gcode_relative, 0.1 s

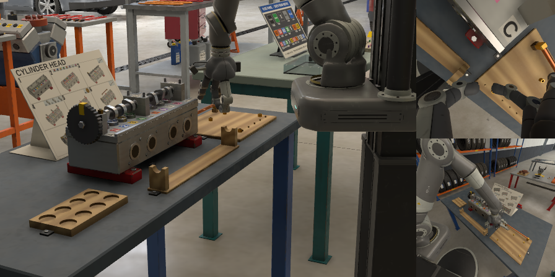R 359 -377 105, 1 -4 -100, 32 -95 5, 22, tips 0 -24 157, 30 125 157, 0 22 160, -30 124 157. Base. Camera 327 1646 614, 3 -96 -29, -100 -3 -1

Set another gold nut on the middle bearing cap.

G91 G1 X-15.0 Y-14.8 Z-13.2 A-0.1 B0.0 C6.4 S22.5
